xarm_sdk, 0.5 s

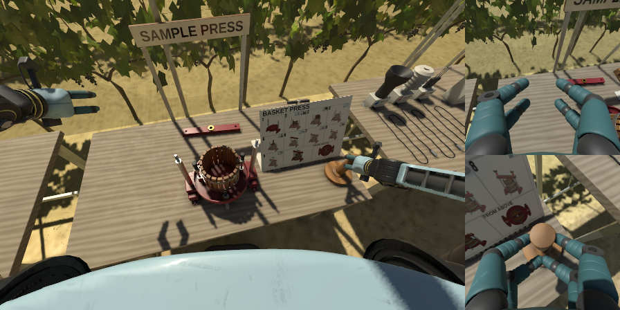R 443 -520 140, 55 -22 -81, -37 -93 0, 29, tips 18 -22 130, 19 23 131, -19 6 126, -19 -5 126. L 522 399 435, 77 1 -64, 0 -100 0, 40, tips 19 28 131, 19 -28 131, -19 -28 131, -19 28 131. Base. Camera 121 -3 779, 52 -2 -86, -5 -100 0
right.set_servo_cartesian([442.7, -519.7, 140.1, 179.7, -36.0, -21.4])
right.set_gripper_position(219)
right.move_thumb(18.4, -22.0, 129.9)
right.move_index(18.6, 22.9, 130.7)
right.move_middle(-18.6, 5.5, 125.7)
right.move_ring(-18.6, -5.5, 125.7)
left.set_servo_cartesian([522.1, 399.0, 434.5, -179.7, -49.9, -0.1])
left.set_gripper_position(301)
left.move_thumb(18.5, 27.7, 131.2)
left.move_index(18.6, -28.0, 131.0)
left.move_middle(-18.6, -28.0, 131.0)
left.move_ring(-18.6, 28.0, 130.9)
base.move(0.0, 0.0, 0.0)

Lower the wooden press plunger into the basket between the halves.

right.set_servo_cartesian([436.6, -495.0, 258.1, 179.9, -36.3, -18.1])
right.set_gripper_position(105)
right.move_thumb(18.4, -4.1, 124.0)
right.move_index(18.6, -6.0, 118.7)
right.move_middle(-18.6, -2.8, 121.3)
right.move_ring(-18.6, 2.9, 121.4)
left.set_servo_cartesian([521.6, 398.2, 435.1, -179.6, -49.9, -0.1])
left.set_gripper_position(303)
left.move_thumb(18.5, 27.2, 131.1)
left.move_index(18.6, -28.2, 131.0)
left.move_middle(-18.6, -28.3, 131.0)
left.move_ring(-18.6, 28.3, 130.9)
base.move(-0.1, 0.0, 0.0)
